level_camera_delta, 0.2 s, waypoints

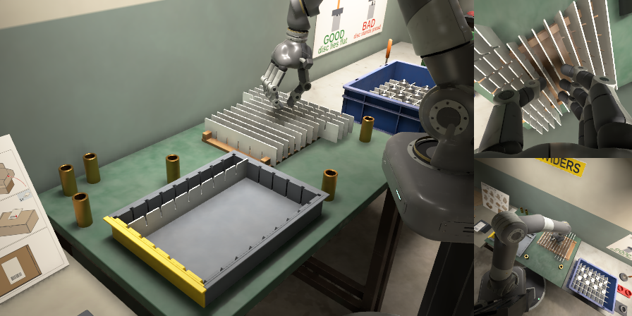R 148 525 1236, -12 99 -4, -95 -13 -29, 24, tips 0 -25 176, 30 22 178, 0 22 178, -30 22 178. Base. Camera 1501, 1 51 86, 100 -2 0

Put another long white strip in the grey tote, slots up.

R526500542500481500501t500499500i500500500m500500500r500500500 B500500500
